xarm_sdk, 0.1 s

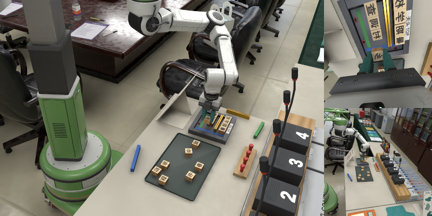R 631 -119 84, 0 0 -100, 91 -42 0, 29. Base. Camera 429 -1313 1042, -1 80 -61, 100 3 3
arm.set_servo_cartesian([631.0, -119.5, 84.0, -179.7, 0.1, 65.2])
arm.set_gripper_position(261)
base.move(0.0, 0.0, 0.0)

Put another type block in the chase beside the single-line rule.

arm.set_servo_cartesian([640.4, -111.5, 69.6, -179.8, -0.3, 66.2])
arm.set_gripper_position(173)
